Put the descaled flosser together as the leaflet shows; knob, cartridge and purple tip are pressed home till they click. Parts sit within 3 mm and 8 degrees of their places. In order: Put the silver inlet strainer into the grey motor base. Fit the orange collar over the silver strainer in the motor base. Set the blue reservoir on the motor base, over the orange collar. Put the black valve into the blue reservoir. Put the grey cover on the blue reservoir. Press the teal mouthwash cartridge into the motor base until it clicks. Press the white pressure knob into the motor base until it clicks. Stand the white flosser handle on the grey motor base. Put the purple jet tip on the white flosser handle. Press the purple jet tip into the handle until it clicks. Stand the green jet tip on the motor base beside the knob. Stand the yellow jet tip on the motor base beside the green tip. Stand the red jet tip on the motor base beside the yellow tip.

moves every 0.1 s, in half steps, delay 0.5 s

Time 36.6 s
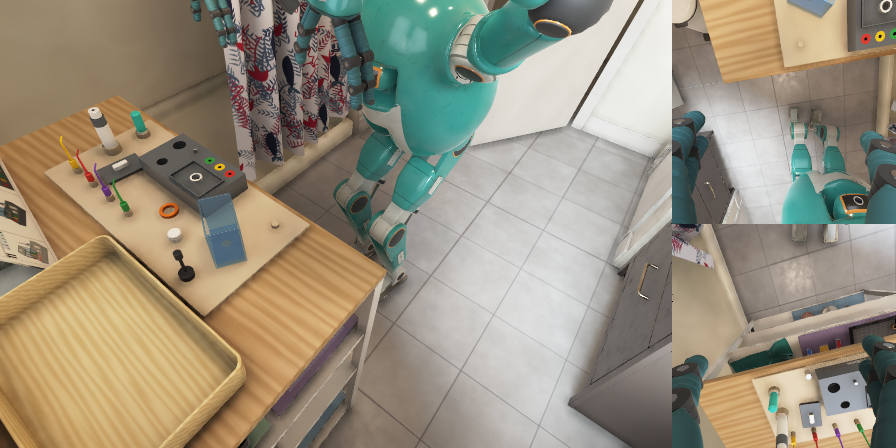C549 R434589476500600500562500422126t500425646i512574647m488574647e432545551 L498567389499600500437499578126t500575645i512426647m488426647e568535379

hold
B505501500
B517504500
B532507500
B545510499
B552512499
B551512499
B546511500
B534508500
B519504500
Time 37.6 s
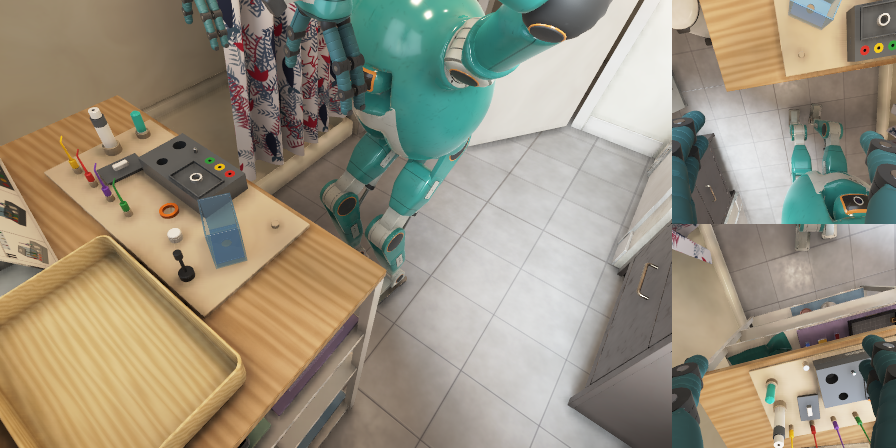C549 R426589467500600499562500422126t500425646i512574647m488574647e424545541 L491567379499600500437499578126t500575645i512426647m488426647e560535369

hold
hold
hold
hold
hold
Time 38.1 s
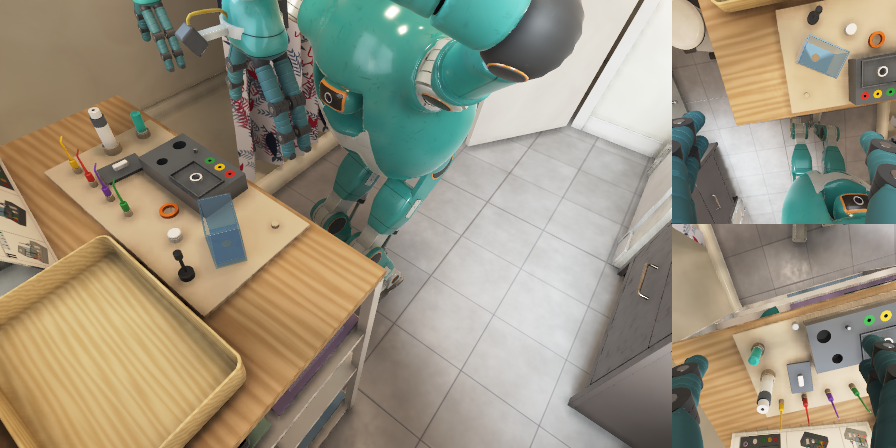C549 R412590449500600500562500421126t500425646i512574647m488574647e412545525 L476568361499600500438499578126t500575645i512426647m488426647e548535353

hold
hold
hold
hold
hold
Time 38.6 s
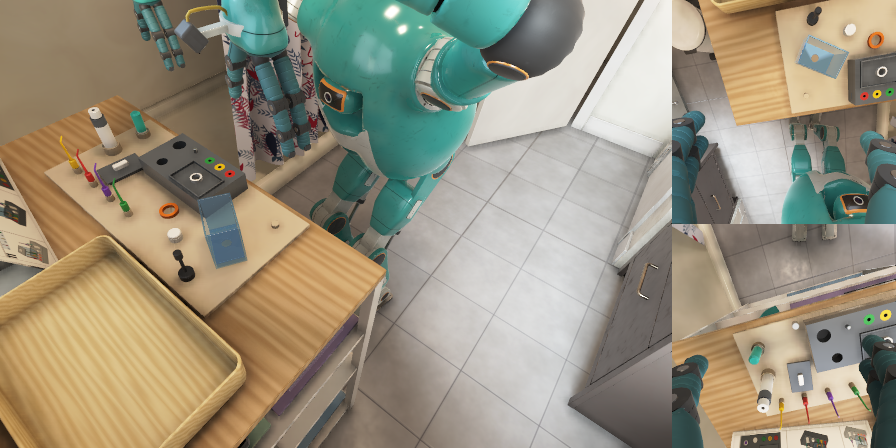C549 R412590450500600500562500421126t500425646i512574647m488574647e411545524 L477567362499600500438499578126t500575645i512426647m488426647e547535352

hold
hold
hold
hold
hold
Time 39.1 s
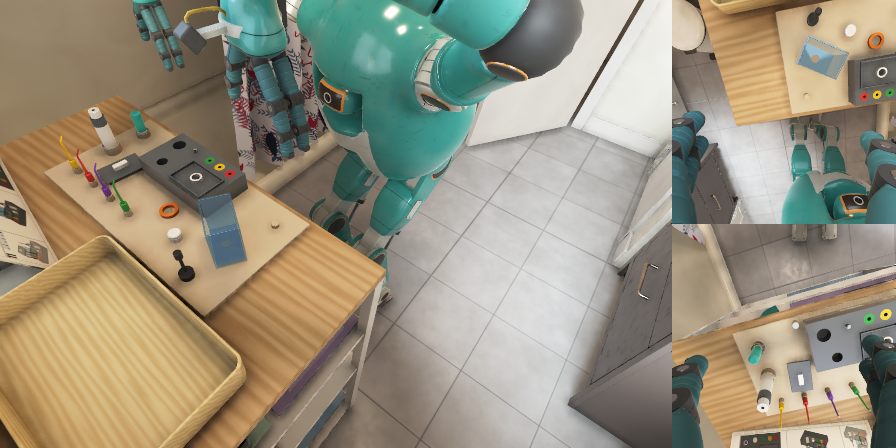C549 R412589450500600500562500421126t500425646i512574647m488574647e411545524 L477567362499600500438499578126t500575645i512426647m488426647e547535352

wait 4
R499510497500490500500t500508500i500492500m500492500 L485516498497496505500t500492500i500509500m500509500
R499520495500478500500t500512500i500488500m500488500 L469534498492492509500t500488500i500512500m500512500
R499528495500468500500t500511500i500489500m500489500 L455550497487490513500t500489500i500511500m500511500
R498532492500462500500t500509499i500490499m500490499 L446560496485488517500t500491499i500511499m500511499
R498536492500462500500t500507500i500489500m500489500 L442568496484486519500t500493500i500511500m500511500
R500536493500462500500t500506500i500489500m500489500 L440572495482486519500t500494500i500511500m500511500e478508498
R500534493500460500500t500506500i500488500m500488500 L444574497480486518500t500494500i500512500m500512500e474506501
R498534492500460500500t500507500i500489497m500489497 L450570498483488518500t500493500i500512500m500512500e472508500
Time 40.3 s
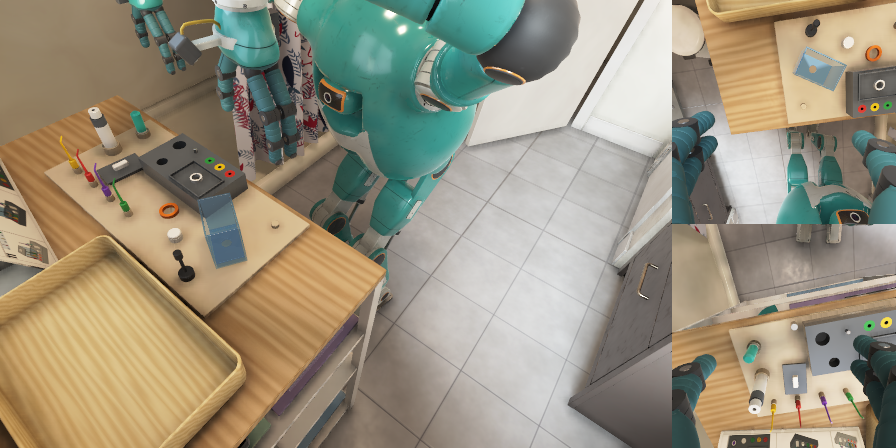C549 R412593449500600500573500431110t500436646i512563647m488563647e410547524 L471574361493600494434500575110t500564646i512437647m488437647e545536351

R498536492500462500500t500507500i500489493m500489493 L464558497486490515500t500492500i500512500m500512500
R498536492500462500500t500508500i500488487m500488487 L480542498489492510500t500492500i500512500m500512500
R500534493500462500500t500508498i500488487m500488487e496508495 L491522499t500491500i500512500m500512500
R499534495500462500500t500509494i500489491m500489491 Lt500491500i500505500m500505500
R500534493500460500500t500509490i500490495m500490495 Lt500491500i500505500m500505500
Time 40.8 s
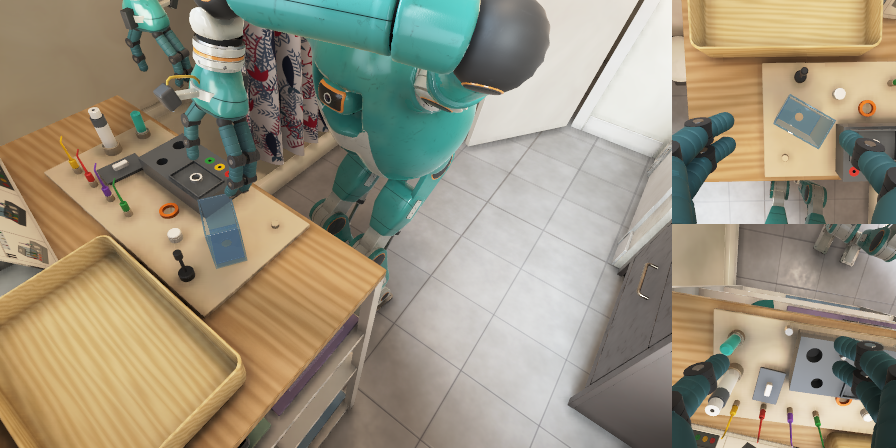C549 R412602447500600500591500459086t500445646i512548647m488548647e408550522 L456591360480596478425500567086t500555646i512452647m488452647e540538351

R498536492500460500500t500510487i500498498m500498498 Lt500489500
R498536492500462500500t500511489i500496499m500496499 Lt500496499i500504499m500504499
R500536493500462500500t500509493i500497500m500497500 Lt500482496i500516496m500516496
R499534495500462500500t500507497 Lt500497500i500501500m500501500
R499534495500462500500t500506499 Lt500484497i500510498m500510498
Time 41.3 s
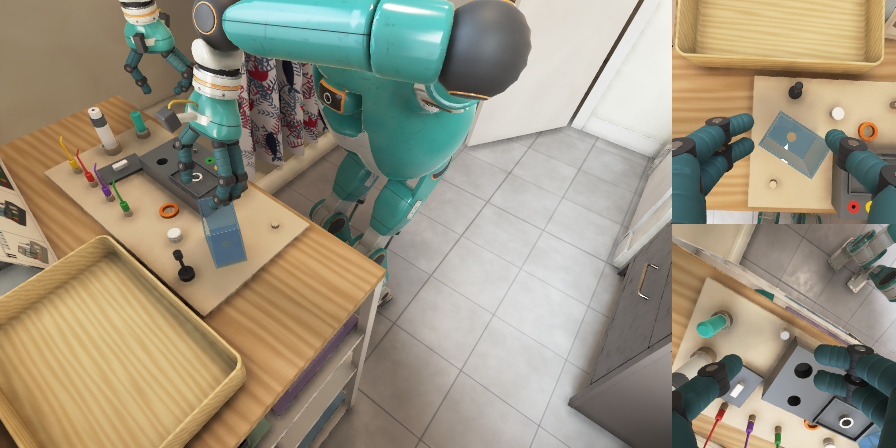C549 R412611445501600500600499494055t500458642i512529632m488529632e406553521 L452599360476593471422499563059t500543646i512467647m488467647e536540351

R497534493500462500500t500497503i500497499m500497499e495510492 Lt500504502i500493502m500493502
R500536493500460500500t500503500i500499500m500499500e496508491
R500536493500460500500i500501500m500501500
R499536495500462500500i500501501m500501501
R499534495500462500500 Lt500501500
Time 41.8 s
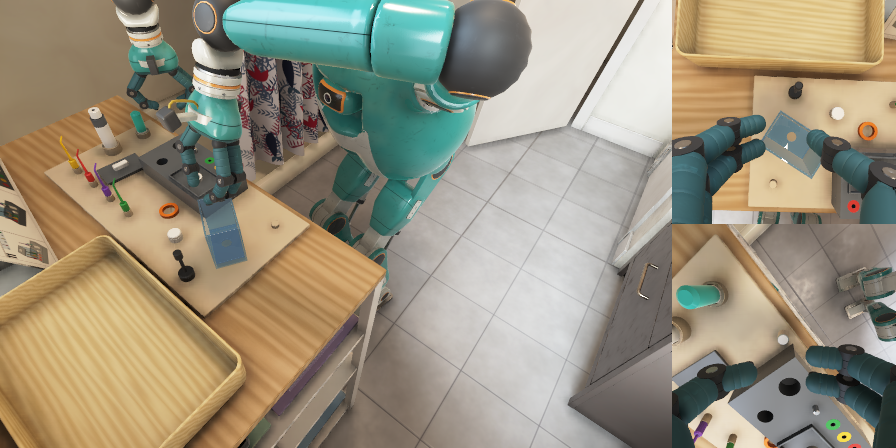C549 R411621443500600500595499531035t500472629i512524631m488524631e404558518 L452598360476593471423499563036t500529644i512476645m488476645e536540351

R500534496500464500500 Li500499500m500499500
R499528497500470500500
R498520499500478500500
hold
R500502500
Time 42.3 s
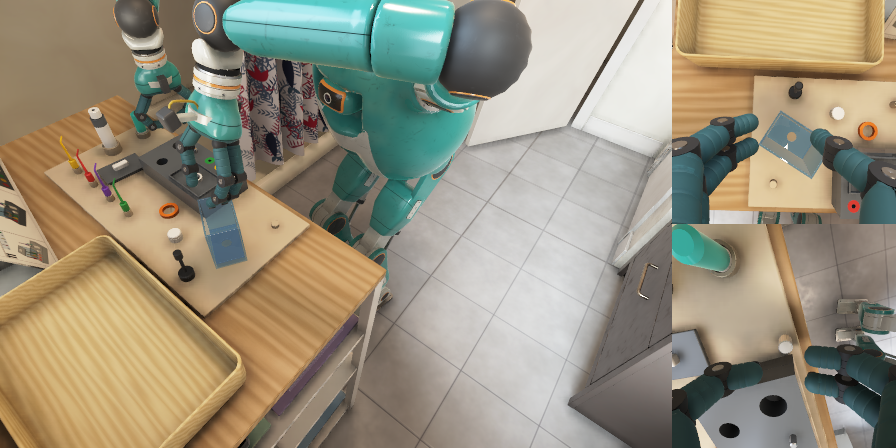C549 R411632441500600501575499566031t500475629i512523631m488523631e402563515 L452598360476593471423499563044t500532646i512470647m488470647e536540351

R500500500500500500500
hold
R500502500t500504500i500495499m500495499
R500514500
R501528498497500501500i500495500m500495500
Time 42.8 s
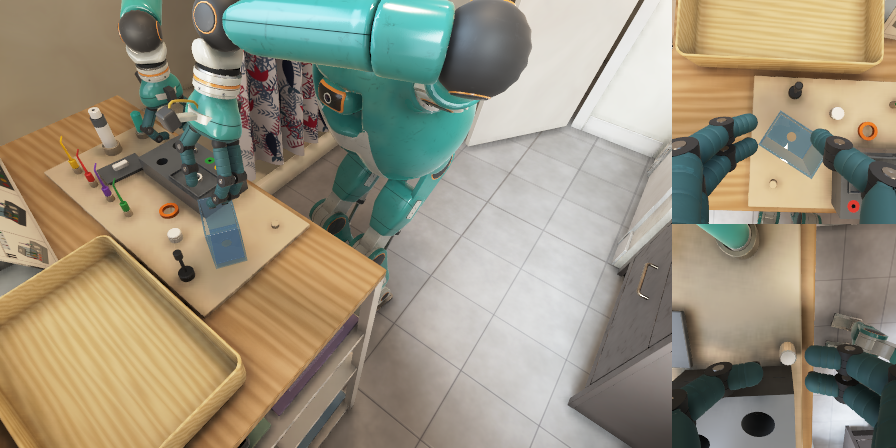C549 R411636441500600501563499578031t500475629i512523631m488523631e402565514 L452598360476593471423499563045t500532646i512470647m488470647e536540351

R503530499t500499500i500499500m500499500
R502524501t500504498i500496498m500496498
R500514500t500501500i500499500m500499500
Rt500504498i500496498m500496498
R500500500t500509496i500492497m500492497
Rt500500501i500501501m500501501
Rt500501502i500499502m500499502
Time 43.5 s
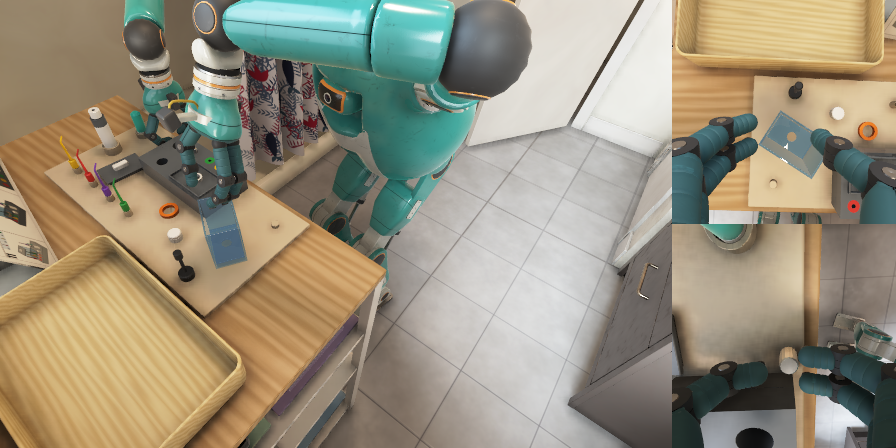C549 R411641441500600500563500578023t500479629i512519631m488519631e401567514 L452598360476593471423499563045t500532646i512470647m488470647e536540351

Rt500501503i500498502m500498502
Ri500496501m500496501
Rt500504500i500495500m500495500
Rt500505500i500495500m500495500
Rt500500499i500499499m500499499
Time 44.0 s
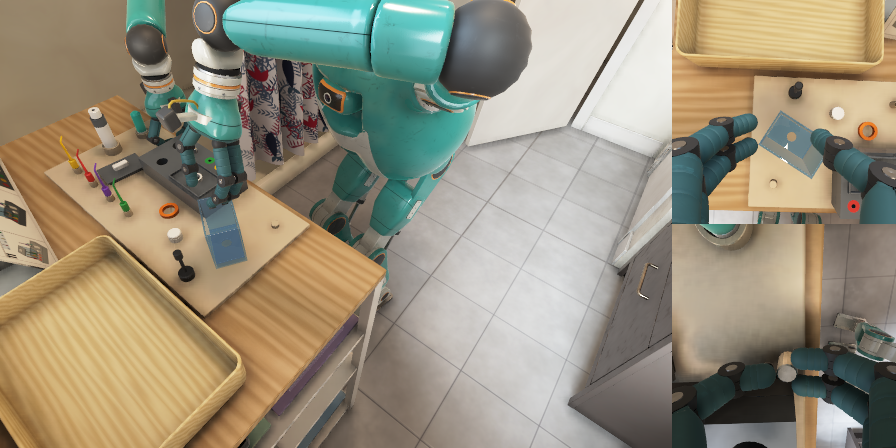C549 R411643441500600499563500578010t500486626i512513628m488513628e401568514 L452598360476593471423499563045t500532646i512470647m488470647e536540351

Rt500502498i500498498m500498498
Rt500505496i500496497m500496497
R500496500
R500476500t500506498i500495498m500495498e504482500
R500450500
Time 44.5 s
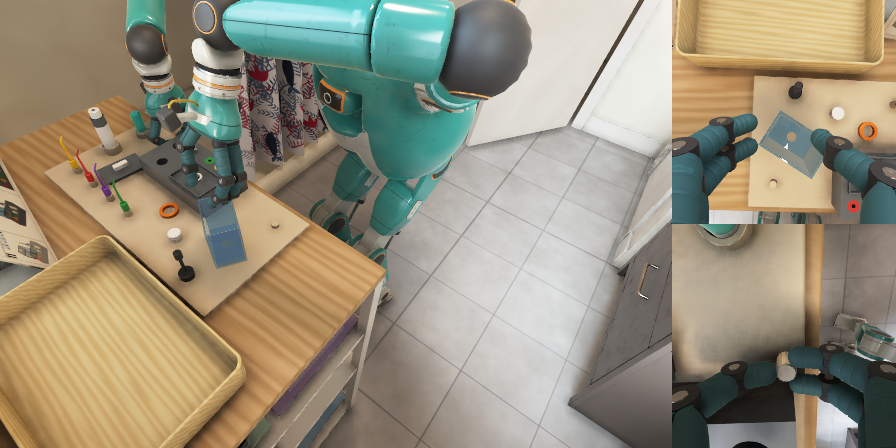C549 R411643441500600499563500578007t500487630i512511631m488511631e401568514 L452598360476593471423499563045t500532646i512470647m488470647e536540351

R500426500
R502412497500502500500t500505497i500494497m500494497
R511418478500512500500
R522436459501522498500
R531458439501530498500e507474437
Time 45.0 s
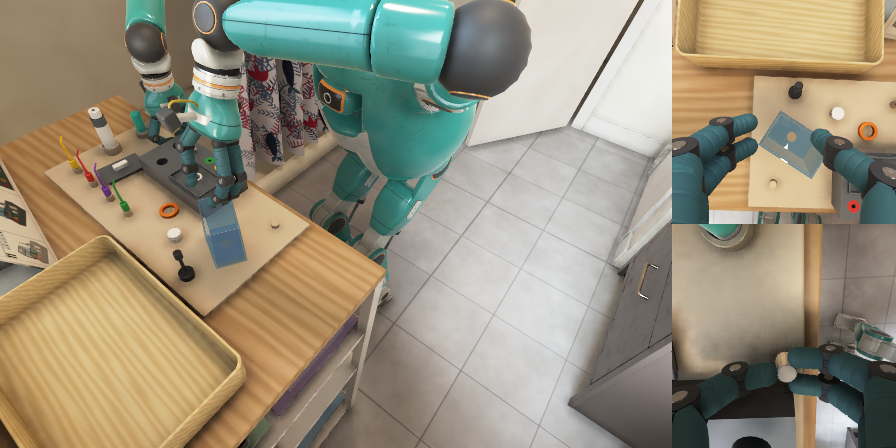C549 R411641441500600500563500578006t500487628i512511630m488511630e401567514 L452598360476593471423499563045t500532646i512470647m488470647e536540351

R537474429500534500500e510476424
R539484426500536500500e513482419
R539490423500536500500e516488419
R539494423500536500500e519492421
R540498424500534500500e525492419
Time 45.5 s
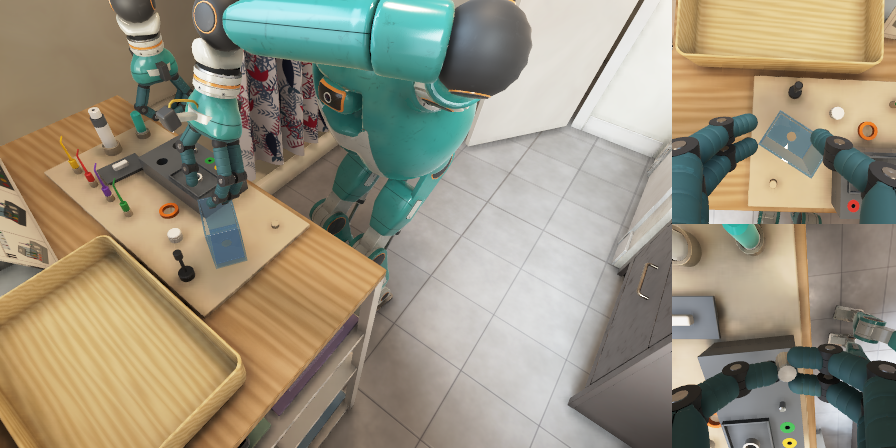C549 R413620436500600499569500572006t500487629i512511631m488511631e403559511 L452598360476593471423499563045t500532646i512470647m488470647e536539351

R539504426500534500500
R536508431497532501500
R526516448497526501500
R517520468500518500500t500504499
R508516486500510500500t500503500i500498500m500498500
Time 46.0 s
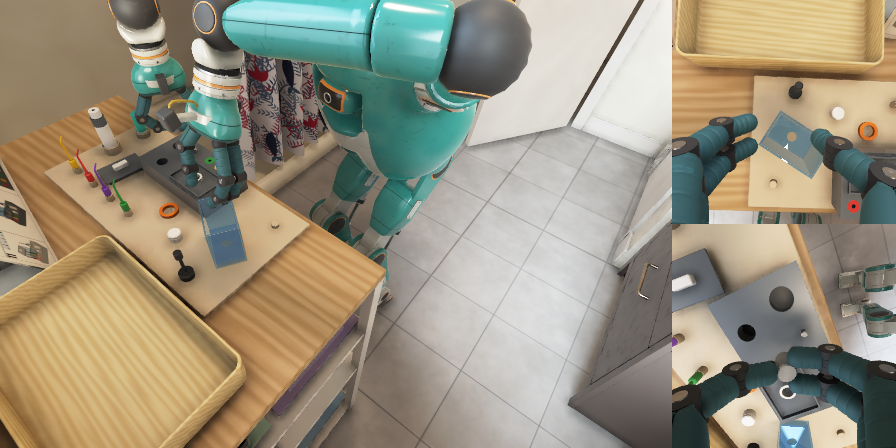C549 R424616416500600500589500545006t500487629i512511631m488510631e407554490 L452598360476593471423499563045t500532646i512470647m488470647e536539351

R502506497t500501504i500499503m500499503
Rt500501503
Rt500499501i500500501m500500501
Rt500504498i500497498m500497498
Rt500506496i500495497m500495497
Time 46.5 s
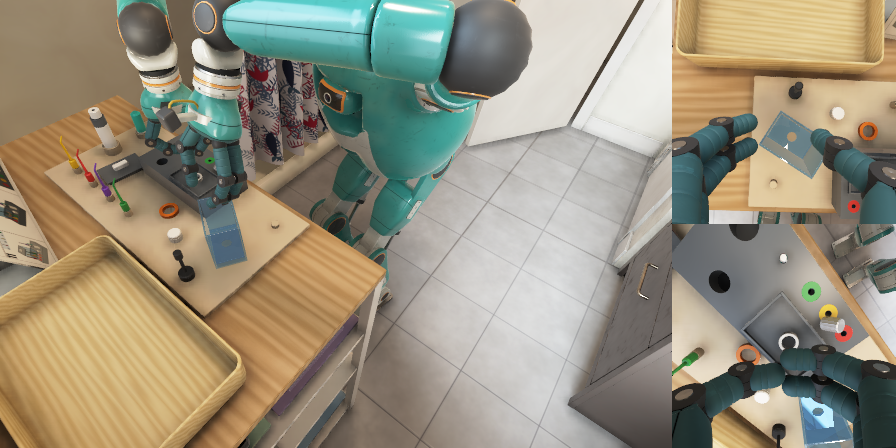C549 R432619400500600501598500520000t500493626i512505628m488505628e413556473 L452598360476593471423499563045t500532646i512470647m488470647e536539351

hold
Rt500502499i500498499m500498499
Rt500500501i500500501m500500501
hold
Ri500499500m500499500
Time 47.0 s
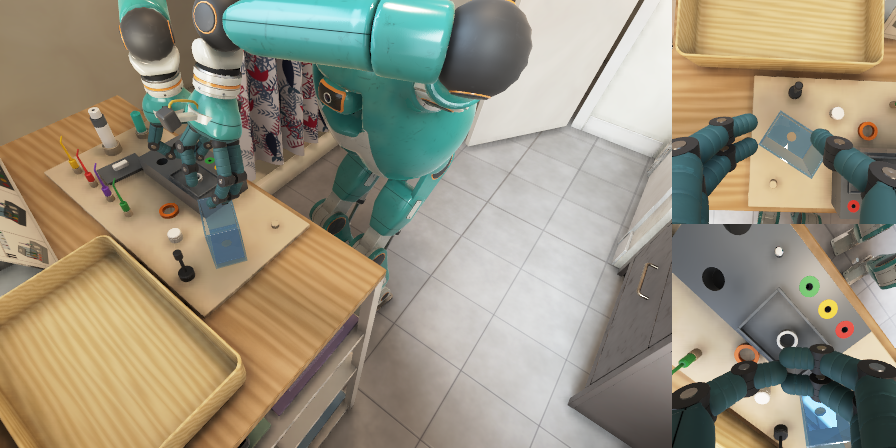C549 R432619400500600500598500519000t500494629i512505630m488505630e413556473 L452598360476593471423499563045t500532646i512470647m488470647e536539351

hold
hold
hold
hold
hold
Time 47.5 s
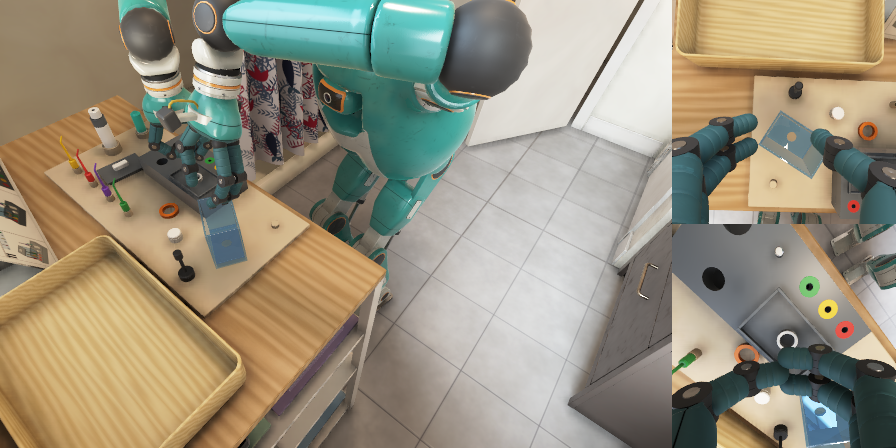C549 R432619400500600500598500519000t500495629i512504631m488504631e413556473 L452598360476593471423499563045t500532646i512470647m488470647e536539351

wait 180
Rt500499501i500501501m500501501
Rt500485512i500518513m500518513
Rt500456520i500550519m500550519
Rt500438515i500555516m500555516
Rt500450505i500549504m500549504
Rt500471498i500529497m500529497
Rt500487497i500516496m500516496
hold
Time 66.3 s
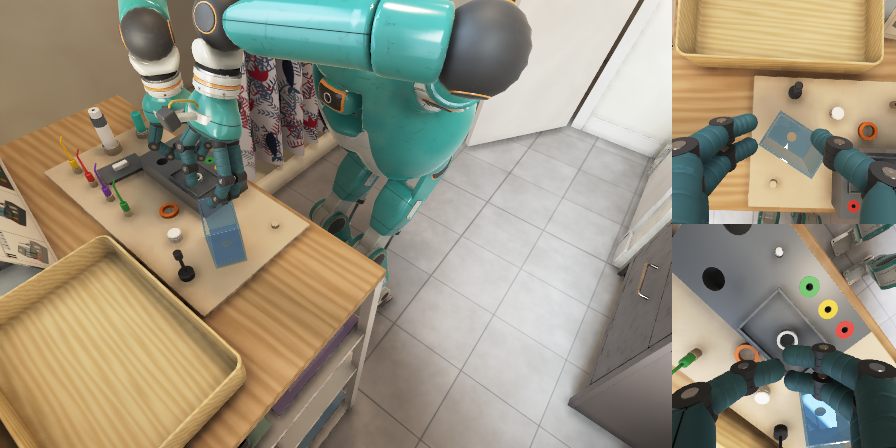C549 R432619400500600500598500519008t500487636i512512638m488512638e413556473 L452598360476593471423499563045t500532646i512470647m488470647e536539351

Rt500495498
R501500505500502500500
R506498525504510500500t500499499
R511494544509518501500
R514492562511526502500
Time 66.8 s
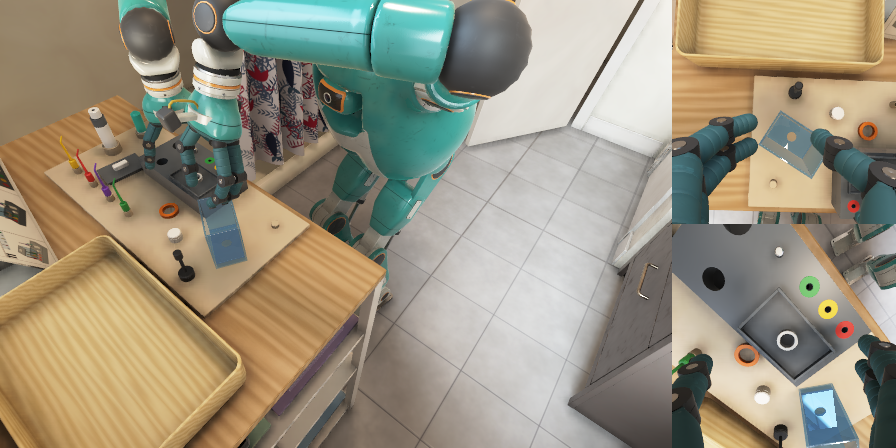C549 R432619400500600500598500519126t500427647i512572647m488572647e413556473 L452598360476593471423499563045t500532646i512470647m488470647e536539351

R517494573512530500500
R517494577512532500500e492478544
R518494580514534499500e494478545
R519494578514532496500e494482545
R519496578514532496500
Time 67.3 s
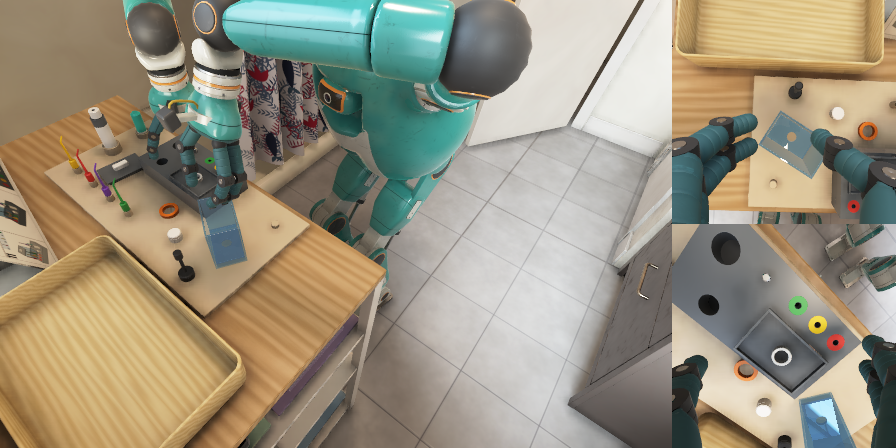C549 R434619409500600505600500507126t500425645i512573647m488573647e411554478 L452598360476593471423499563045t500532646i512470647m488470647e536539351

R518496580514532496500
R518500580515532495500
R518500580513532494500
R516504579513532494500
R515508576513532494500e496500562
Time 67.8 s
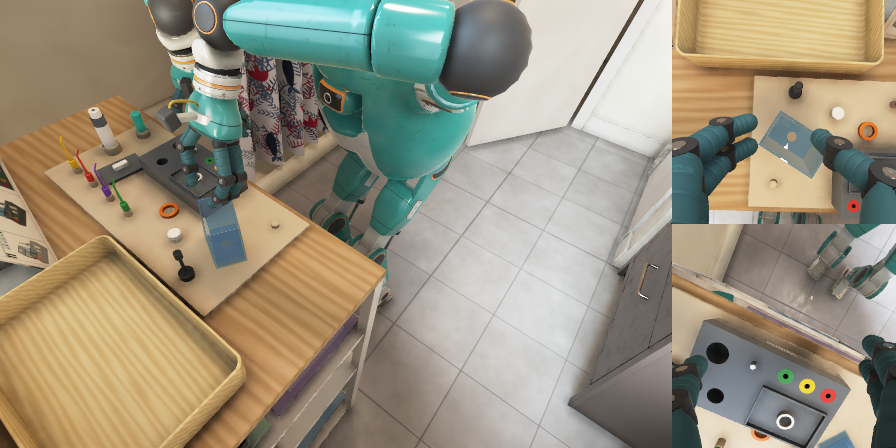C549 R439617431504599516597500476126t500425645i512573647m488573647e409549491 L452598360475593471423499563045t500532646i512470647m488470647e536539351

R515514569511530493500
R511518548508522495500
R506520529505514496500
R502512513504508498500
hold
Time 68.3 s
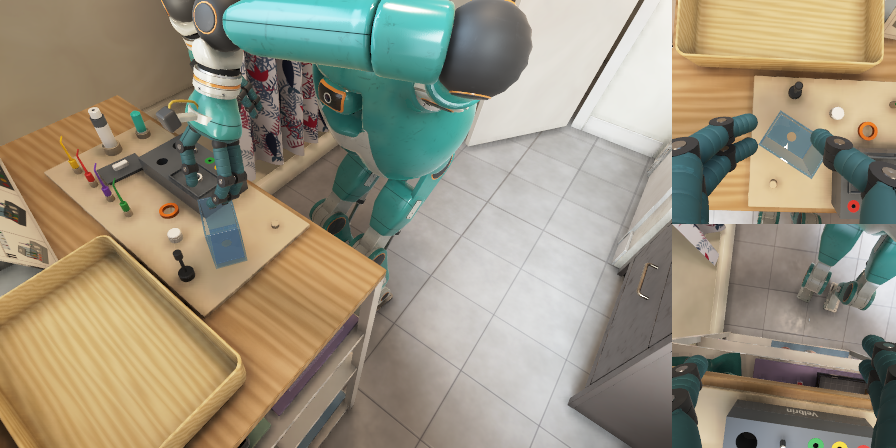C549 R444617451514596524587500451126t500425645i512573647m488573647e407549504 L452598360476593471423499563045t500532646i512470647m488470647e536540351

hold
B499500501
B496500508
B490501520
B484501533
